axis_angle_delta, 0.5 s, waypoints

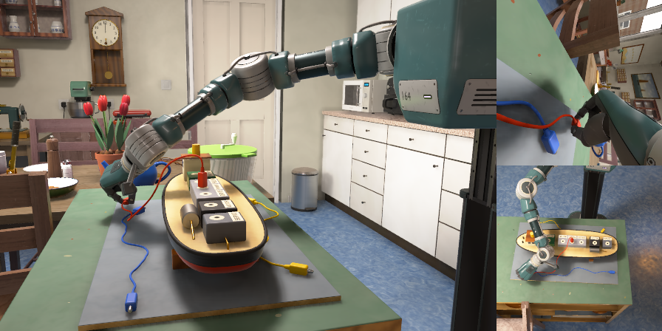R 695 -311 851, -14 -62 -78, 97 -26 3, 2, tips 15 34 124, 17 58 126, 7 44 64, -10 41 57, -22 41 52. Camera 496 734 1136, -11 -98 -19, -99 11 0

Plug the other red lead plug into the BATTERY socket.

position: -2.3 1.6 5.8; rotation: 0.61 -0.64 -0.46 21.4; gripper: 0.0; thumb: 0.4 1.3 -0.4; index: 0.1 -1.3 -0.5; middle: 0.0 0.1 0.0; ring: 0.0 0.1 -0.1; little: 0.0 0.1 -0.1
